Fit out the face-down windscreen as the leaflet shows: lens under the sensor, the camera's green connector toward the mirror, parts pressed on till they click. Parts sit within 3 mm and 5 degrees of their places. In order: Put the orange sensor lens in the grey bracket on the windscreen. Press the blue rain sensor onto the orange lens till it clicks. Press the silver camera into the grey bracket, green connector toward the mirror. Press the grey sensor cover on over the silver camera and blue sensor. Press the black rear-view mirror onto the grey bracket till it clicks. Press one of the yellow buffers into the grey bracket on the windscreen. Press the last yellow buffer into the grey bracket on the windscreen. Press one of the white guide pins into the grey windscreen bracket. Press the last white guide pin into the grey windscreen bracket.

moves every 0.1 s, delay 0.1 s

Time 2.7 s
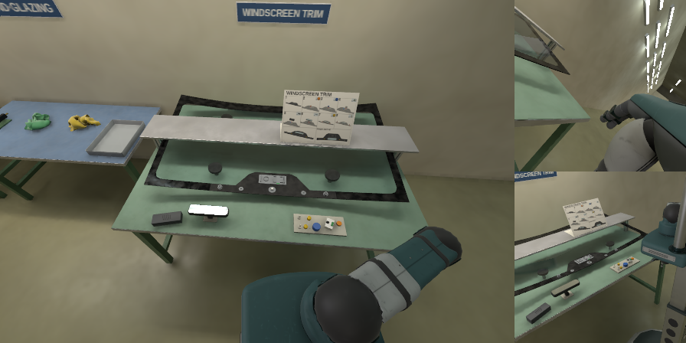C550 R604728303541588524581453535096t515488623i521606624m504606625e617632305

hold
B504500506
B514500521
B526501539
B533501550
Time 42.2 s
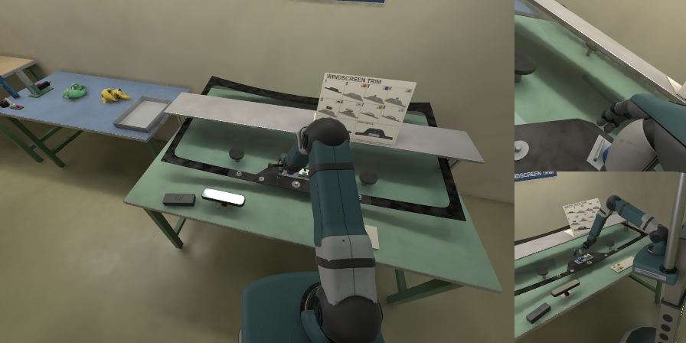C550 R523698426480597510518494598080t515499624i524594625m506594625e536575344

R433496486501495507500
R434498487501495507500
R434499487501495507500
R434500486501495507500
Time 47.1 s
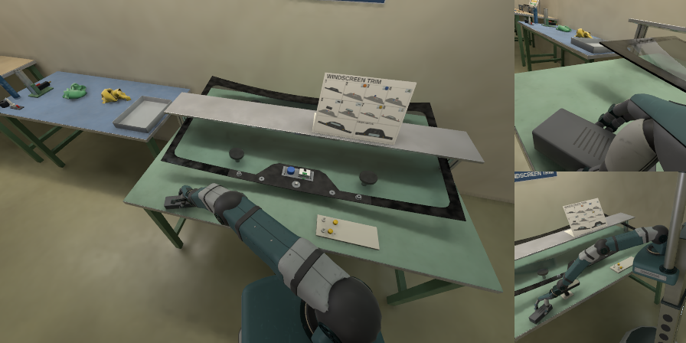C550 R403727397455589490477499597054t516513625i524583626m507582625e483624328

R504499491506481482500m500498499
R501499495507480483500
R498500498508479485500
R497500498508479486500
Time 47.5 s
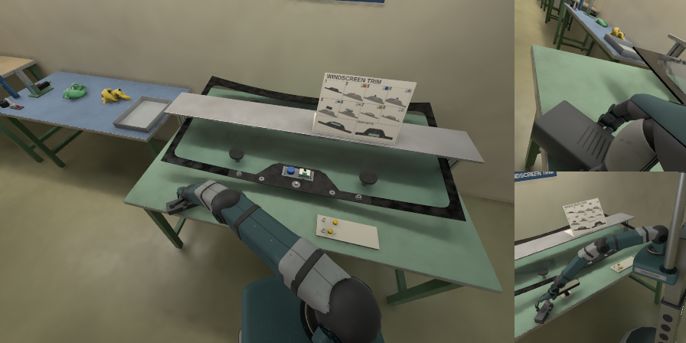C550 R406727394481598490450499587054t516513624i524582626m507582625e482621328

R497500498509479487500m500499500
R497500498509481490500
R498500498508484492500i499495499
R499500499505490495500
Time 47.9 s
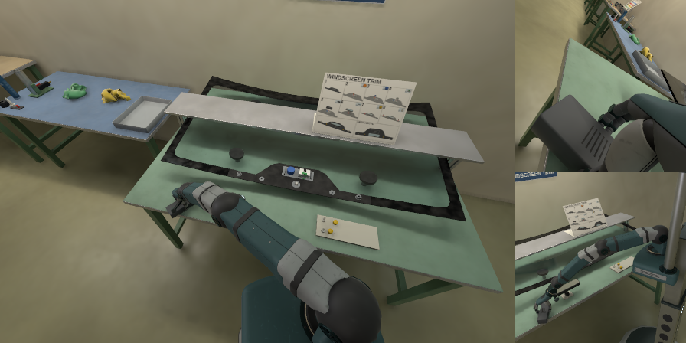C550 R405727394501600502425499567054t515512624i524582626m507582625e481624326

hold
hold
R500492502t500510499i500493500m500497500
R500482506500501500500t500522497i500488499m499491499
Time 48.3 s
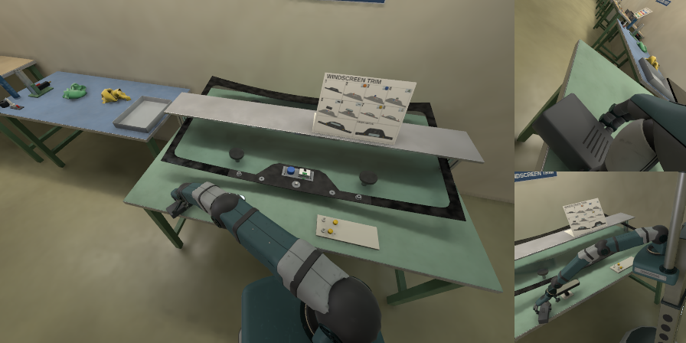C550 R405727394503600504423500564054t515513624i523582625m507582625e481624326

R502468517500503500500t502534492i499481498m499485497
R505459528499504500500t503537490i498480497m499484496
R512454535499506501500t504538490i498478497m500483496
R521455539500507501500
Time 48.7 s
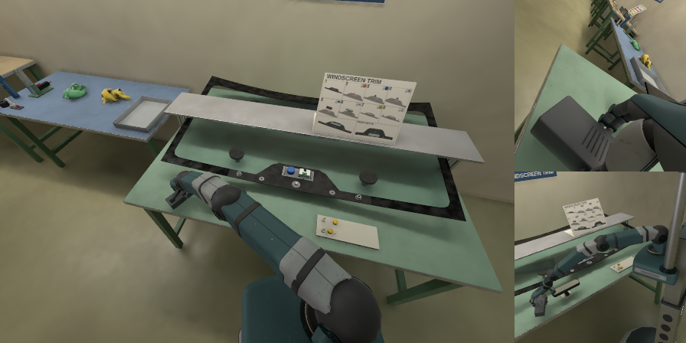C550 R408710405502600503427500569052t514514624i524582625m506581625e484616330

R531458540500508501500i498478496
R540464539499509501500
R547471537499510500500
R552476535500510500500
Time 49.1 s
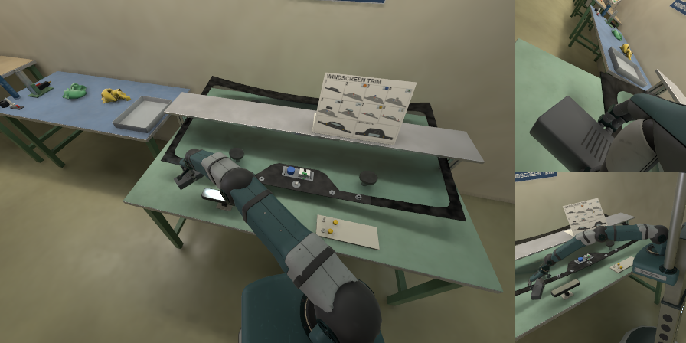C550 R423695421502600502437499578052t514514625i524581625m507580625e491604336

R556481532500510501500
R559485529500511501500
R561490526500511501500t505538489i498479496
R562494524500510500500
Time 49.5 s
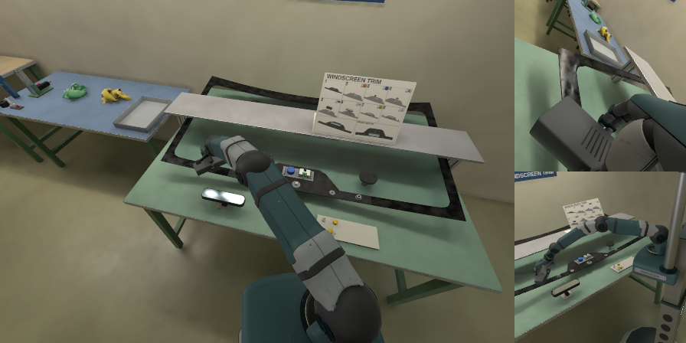C550 R444688432500600502449498586052t514514625i524581625m507580625e499596340

R564497522499510500500
R565498520500511500500
R566501517500511501500
R566502515500511501500
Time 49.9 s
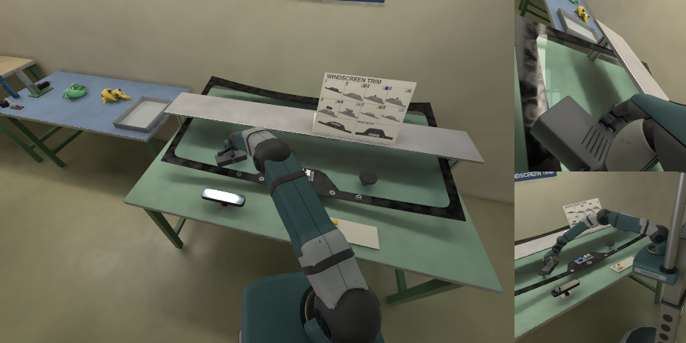C550 R470687441500600502463498593052t515514625i524581625m507580625e511590344

R566504512500511501500
R567506510500511500500
R568507507500511500500
R567509505500511501500
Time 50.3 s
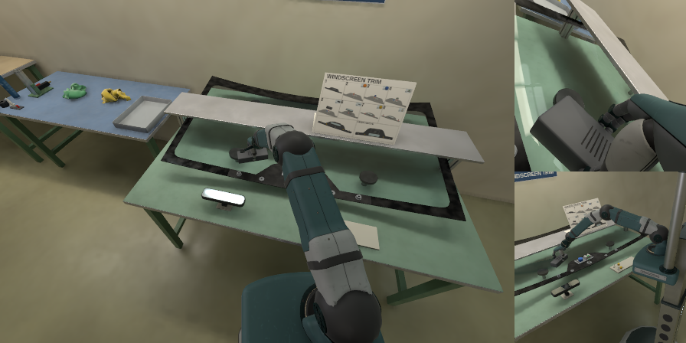C550 R502690446499600502481498598052t515514625i524581625m507580625e526586347

R567510502500512501500
R567511499500511501500
R566512494500511500500
R565512490500511500500
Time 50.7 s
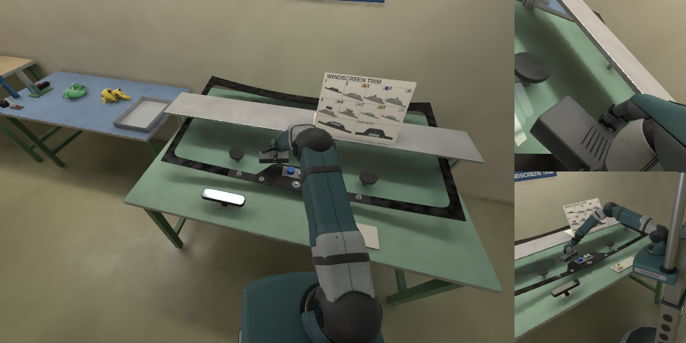C550 R526694446498600503496497600052t515514625i524581625m507580625e535585348

R563512485500511500500
R559512481500510500500
R546510481500508500500
R531508484500506500500t506538489m499483496
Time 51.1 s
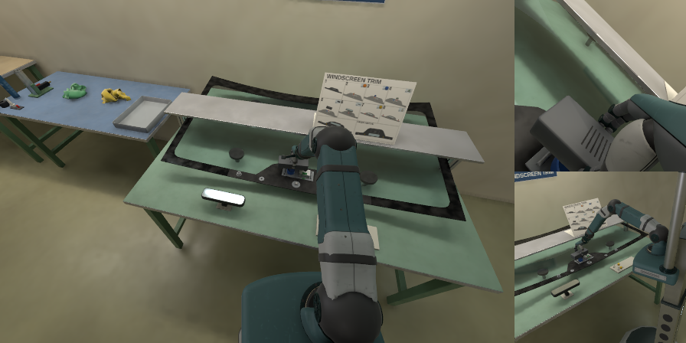C550 R552700438497600503512497599052t515514625i524581625m507580625e549583348

R516504491
R507501497
hold
hold
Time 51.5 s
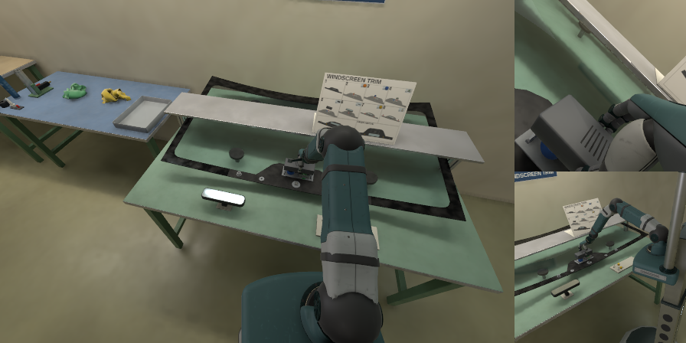C550 R557701436498600503515497599052t517514625i524581625m507580625e551583347

R500504500
R500509499t502538489m499484496
R500511499
R500511500
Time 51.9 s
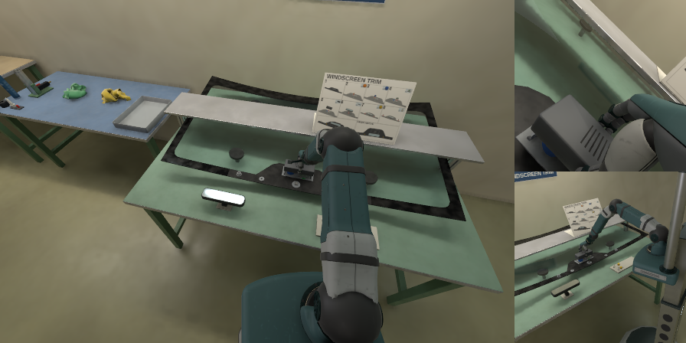C550 R557703436498600503515497599052t517514625i524581625m506580625e551584348

R500510500
R500509500
R500507500
R500506500
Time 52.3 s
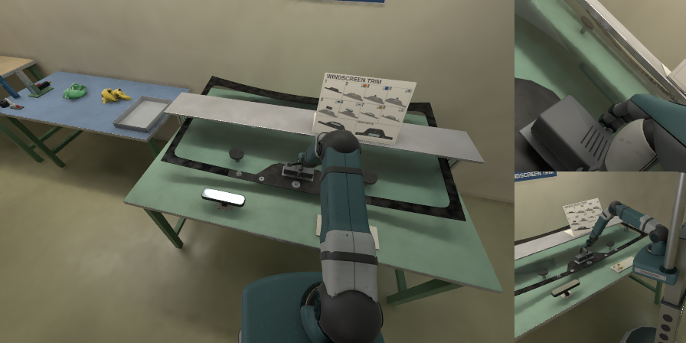C550 R557708436498600503514497599052t517514625i523581625m506580625e551588349

R500506500
R500505500
R500505500t501538489
R500505500
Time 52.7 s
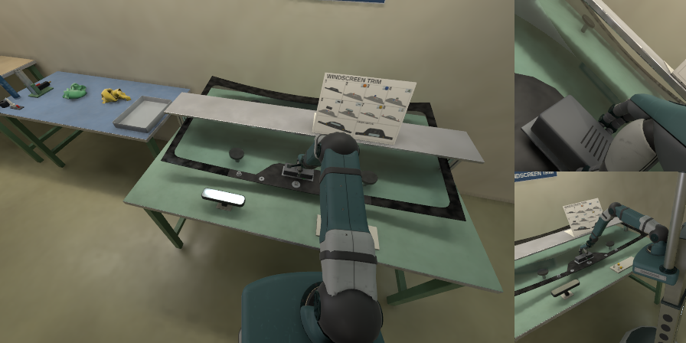C550 R557710436498600503514497599052t517514625i523581625m506580625e552590350

R500505500
R500506500
R501506500
R501507500
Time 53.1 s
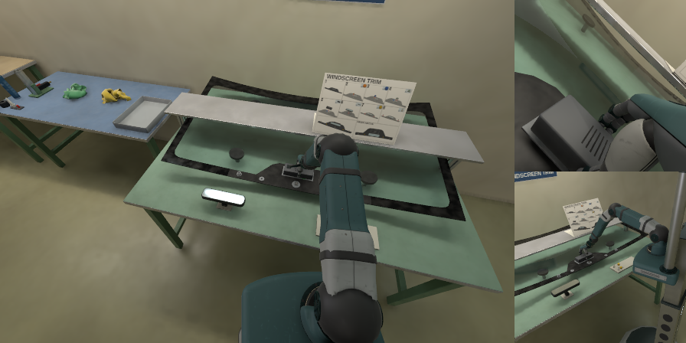C550 R557711436498600503515497599052t516514625i523581625m506580625e552591351

R500506500
R500505499
R500501499
R501498499
R501498500
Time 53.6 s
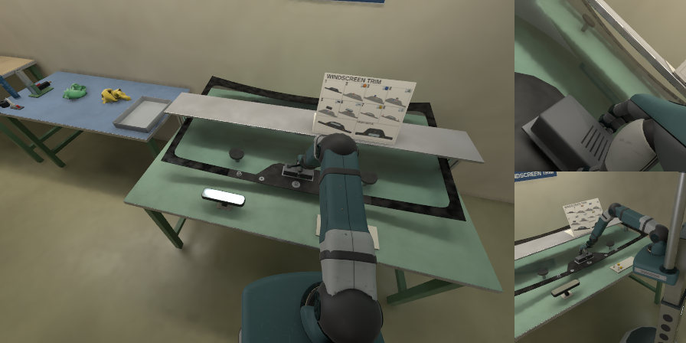C550 R557711436497600503515498599052t516514624i523581625m506580625e552591350

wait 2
R500499500t500520497i499489499m500492499
R500498500t499500500i500499500m500499500
R500492500t500498500i500502500m500502500
R498484499501500500500t500496500i500504500m500504500
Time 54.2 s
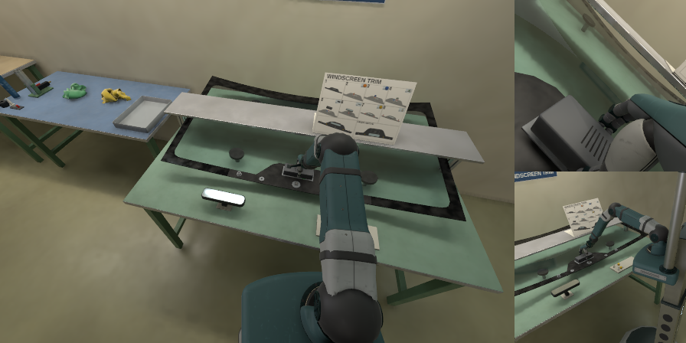C550 R557710436498600503515498599053t516513625i523582626m506581626e552590350

R484477493502500502500t500489499i500510500m500510499
R468478485503501505500t499485499i500514500m500513500
R455484480504503508500t499490500i500507500m500508500
R448491477505504510500t499497500i500501500
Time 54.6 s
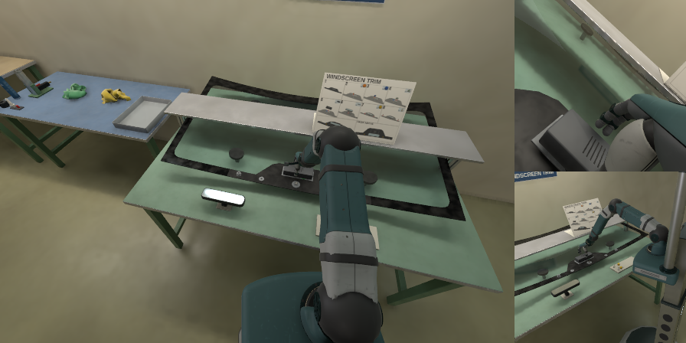C550 R550702433494600506515495599074t516502624i524593626m506591625e548582347

R445495475505503512500i500498500
R443498475505503512500t500502500
R442501475504502513500
R442502476503502513500
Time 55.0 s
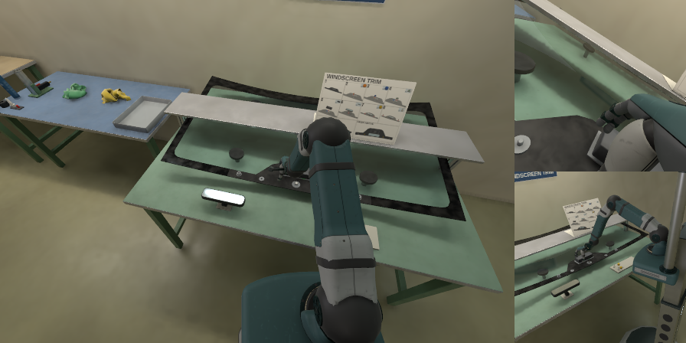C550 R527699423479597514521491597079t515499624i524594626m506594626e538575345

R442503476503501514500
R442504475503501514500
R443505475502500514500
R443505475501500515500
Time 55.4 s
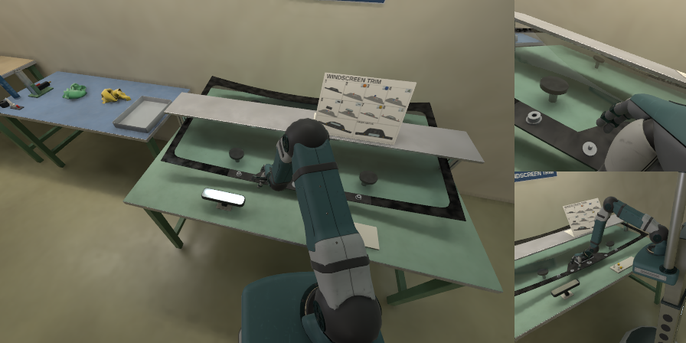C550 R500701412458589520526491596079t515500624i524594626m506594626e523576343

R443506475501500515500
R443508475500499515500
R444508477500499515500
R449508479499498514500
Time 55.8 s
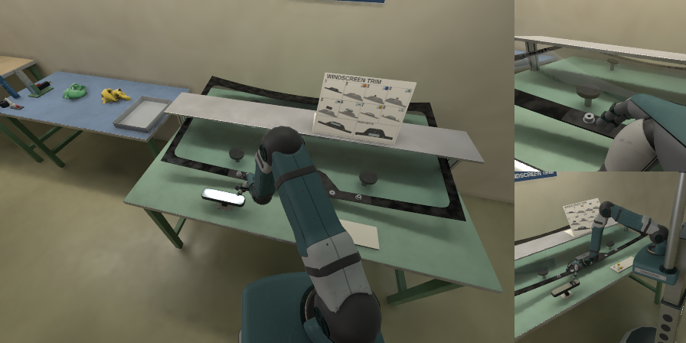C550 R476703402440578520527496596079t515500624i524594626m506594626e510581340

R460507483499498509500
R472504488500497505500
R485502493500498502500
hold
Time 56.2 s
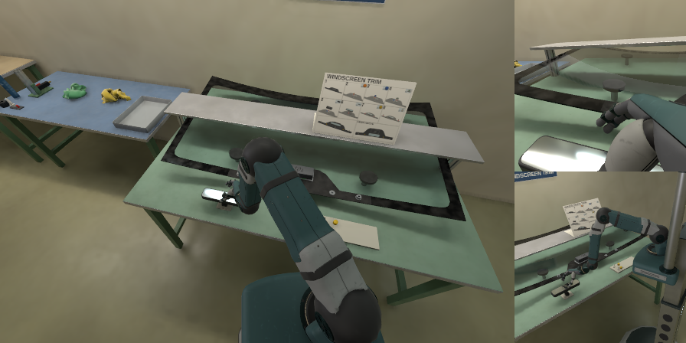C550 R460705395431570517524500597079t515500624i524594626m506594626e503585338

hold
hold
R500512500
R500522500
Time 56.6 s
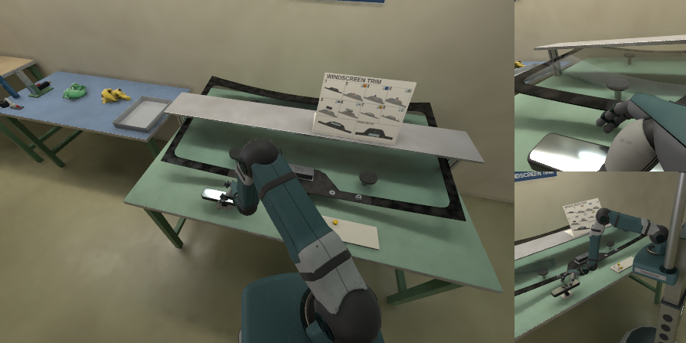C550 R460705395431570517524500597079t515500624i524594626m506594626e503585338

R500522500
R500515500
R501508500
hold
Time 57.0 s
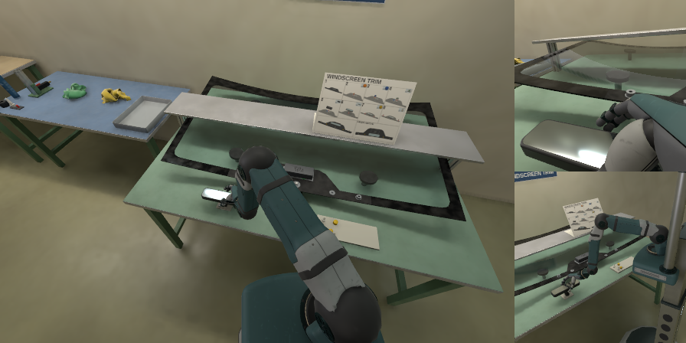C550 R460714395431570517524500597079t515500624i524594626m506594626e501593340

hold
hold
Rt500507500i500495500m500494500
Rt500513500i500489500m500488500
Rt500513500i500489500m500488500
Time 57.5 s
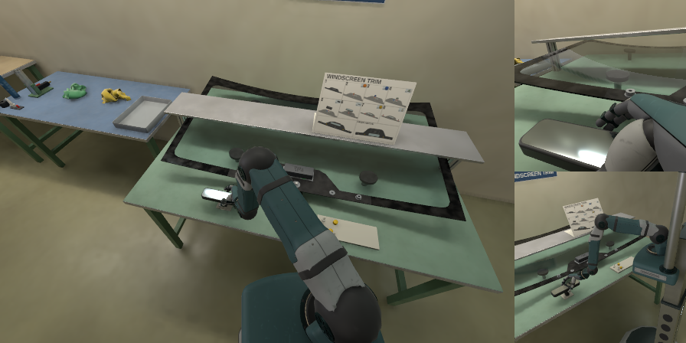C550 R460714395431570517524500597072t515504624i524591626m506590626e501594340

Rt500505500i500491500m500495500
Rt500504500i500496500m500495500
Rt500501500i500500499m500498500
Rt500506500i500499500m500497499
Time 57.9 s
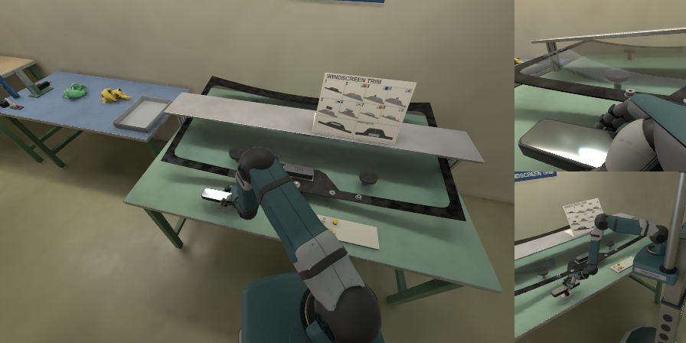C550 R460714395431570517524500597055t515511624i524582626m506582626e501594340

Rt501510500i500497500m500496499
Rt501510499i500496500m500495499
Rt501510499i500494500m500493499
Rt500510499
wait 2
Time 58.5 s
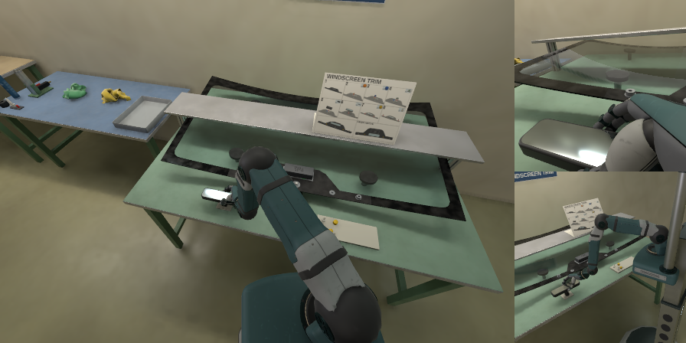C550 R460714395431570517524500597053t515513624i524581626m507581625e501594340

R500493500
R502486500
R513485500500502500500
R526489499500505501500
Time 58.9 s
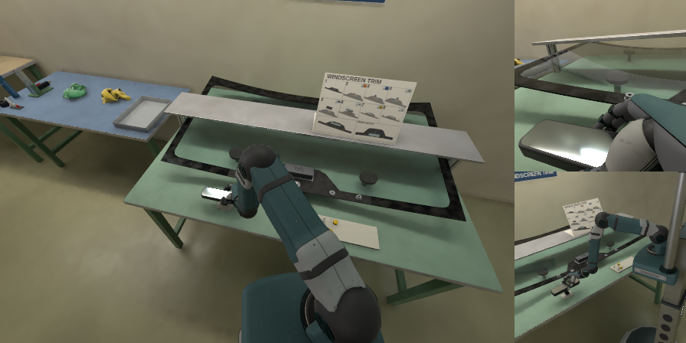C550 R462710395431570518525500597053t515513624i524581626m507581626e503590340

R533496499500506501500t502509499
R533503498500506500500
R528511499500505500500i499496499m500494499
R520516500500504500500t501510499
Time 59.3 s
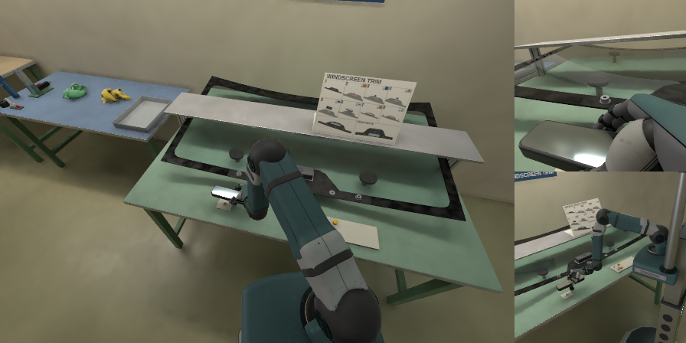C550 R474710395432570523532500595054t515512624i524581626m507581626e508588342

R511516500
R504512500500500498500
R501505501498496492500
R499500501496492486500
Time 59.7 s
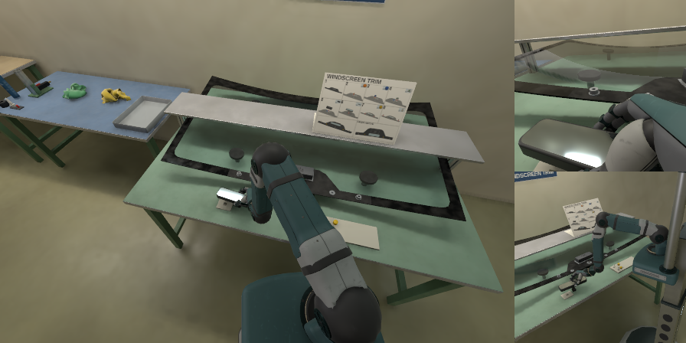C550 R478716395435573522532500595054t516512624i523581625m507581625e510593344

R498498502495487481500
R497498503495484478500
R497498502496482478500
R497498501498480479500
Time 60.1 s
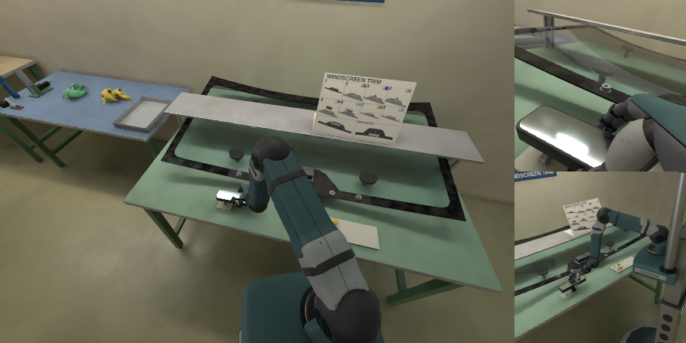C550 R478716395457590505510499599054t517512624i523581625m507581626e510585342

R497498501499479480500
R497499501501479481500t497509499
R496499501503478483500
R496499500504478483500
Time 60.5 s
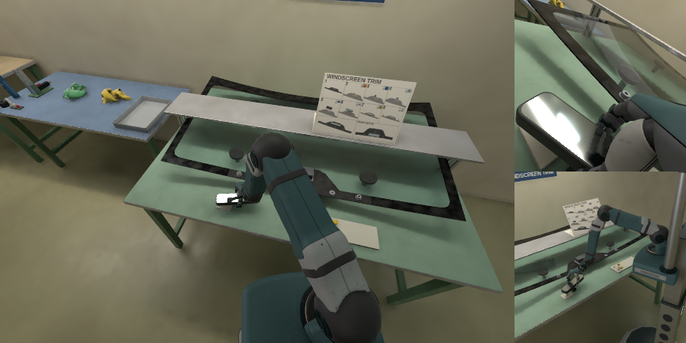C550 R477716395480598497483500598054t516512624i523581625m507581626e509583341

R497499500504479485500
R498500500504482488500
R499500500503490493500
hold
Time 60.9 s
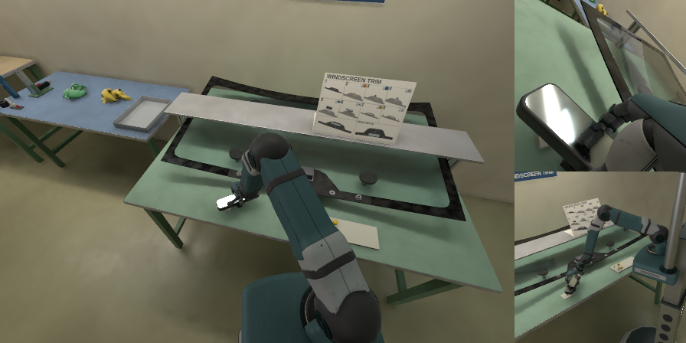C550 R477716395501600500456500590054t515512624i523581625m507581626e508582340

hold
R502492500t500513499i500494500m499493499
R505484501500501500500t501525496i500488499m499488497
R518477506500505501500t503537491i499482498m499482495
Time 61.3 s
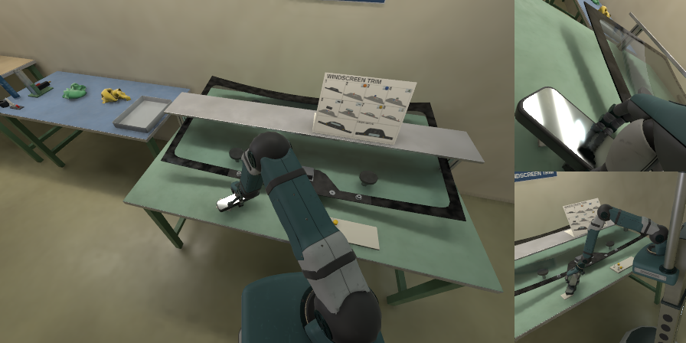C550 R477714395501600500455500589053t514513624i523581625m506581626e508581339

R533473510500509501500t503537490m499481494
R546473514500512502500t504538490i499481497m499480494
R553476516499514502500
R557480517499516502500
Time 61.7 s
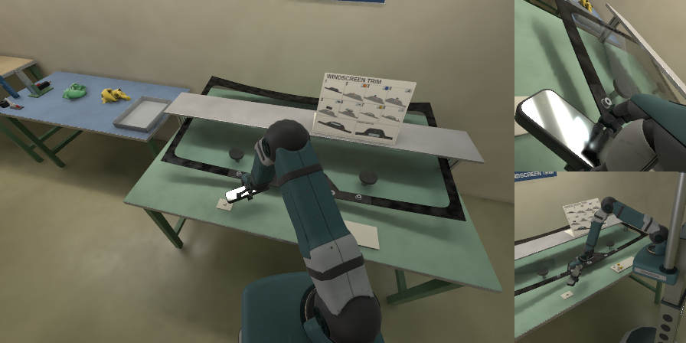C550 R495702401498600500471499596052t515514624i524581625m506580625e519570338

R560483518499516502500
R561485518500516502500
R561486518500516502500
R562489518500516502500
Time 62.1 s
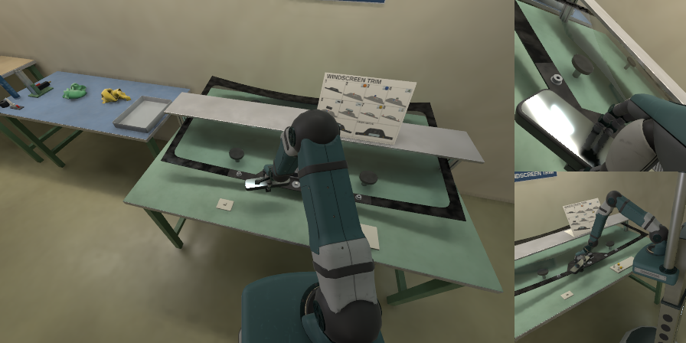C550 R516697407495600500491500600052t515514624i524581625m506580625e530566338

R562490519500516502500
R561493518500515502500
R557495516500514502500
R544498512500510501500
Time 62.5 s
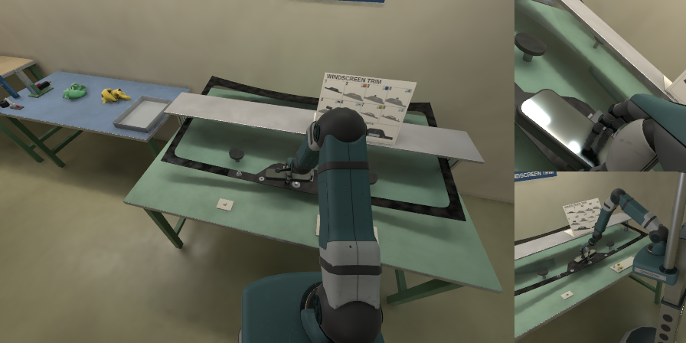C550 R541693415491600501514500599052t515514624i524581625m506580625e543566339

R530500508501506500500
R516501503
R507500501
hold
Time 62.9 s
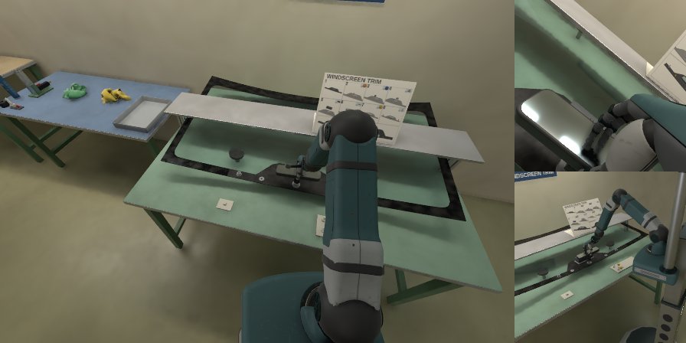C550 R552693418491600502522500598052t515514624i524581625m506580625e549567340

hold
R499503500500501501500
R499507500500502501500
R499507500500501501500
